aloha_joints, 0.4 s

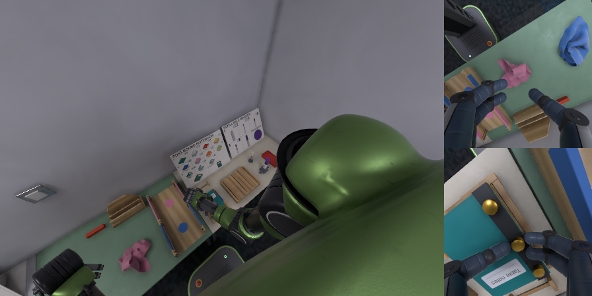R joints -16 4 65 -27 -98 -43, 409 -177 805, 0 1 -100, 47 89 1, 19, tips 0 -19 130, 12 17 131, -12 17 131. L joints 13 -11 129 -26 -87 -143, 402 342 1084, 0 0 -100, 57 82 0, 32, tips 0 25 145, 12 -24 147, -12 -24 147. Torso joints 813. Base. Head -39 50. Camera 93 -47 1814, 50 -40 -77, -62 -78 0
[0.220, -0.190, 2.254, -0.450, -1.512, -2.502, 0.25, 0.000, 0.025, 0.145, 0.012, -0.024, 0.147, -0.012, -0.024, 0.147, -0.279, 0.076, 1.139, -0.480, -1.712, -0.755, 0.15, 0.000, -0.019, 0.130, 0.012, 0.017, 0.131, -0.012, 0.017, 0.131, 0.813, 0.000, 0.000, 0.000, -0.675, 0.873]

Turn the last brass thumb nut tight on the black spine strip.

[0.219, -0.189, 2.253, -0.450, -1.512, -2.501, 0.25, 0.000, 0.025, 0.145, 0.012, -0.024, 0.147, -0.012, -0.024, 0.147, -0.326, -0.130, 1.364, -0.742, -1.087, -1.611, 0.15, 0.000, -0.019, 0.130, 0.012, 0.017, 0.131, -0.012, 0.018, 0.130, 0.813, 0.000, 0.000, 0.000, -0.674, 0.873]
